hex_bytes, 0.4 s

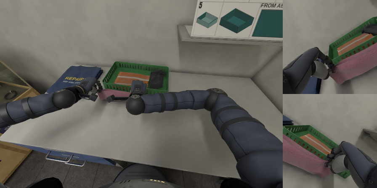R -34 427 394, -4 89 45, 9 -45 89, 1, tips 16 34 124, 22 50 126, 8 50 126, -12 47 122, -28 49 109. L -244 427 415, 13 89 44, -9 45 -89, 3, tips 17 -33 125, 21 -51 126, 9 -51 126, -12 -47 122, -28 -49 109. Base. Head 0 49. Camera 922, 0 75 66, 100 0 0

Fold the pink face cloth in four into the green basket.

81163C8048EA7F782CFFF8008008008008008008008008008008008008008008007F19B080771480E7FBFFD800800800800800800800800800800800800800800800800800800800800
